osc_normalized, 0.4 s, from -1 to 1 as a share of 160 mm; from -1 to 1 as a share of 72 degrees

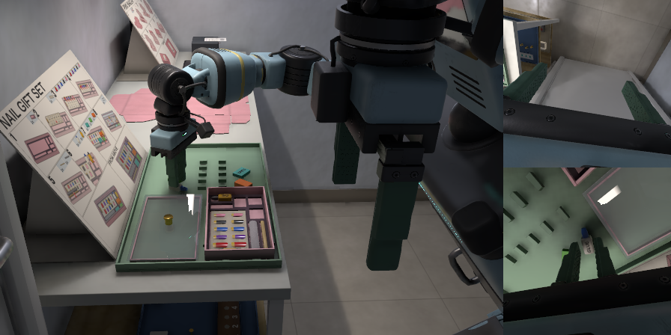R 601 -329 36, 0 0 -100, 40 92 0, 21. L 387 261 332, 0 0 -100, 0 100 0, 110. Base. Camera 494 582 536, -5 -88 -46, -100 5 2

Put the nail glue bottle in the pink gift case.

[0.001, 0.000, -0.054, 0.000, 0.000, 0.000, 0.62, 0.000, 0.000, 0.000, 0.000, 0.000, 0.000, -1.00, 0.000, 0.000, 0.000]
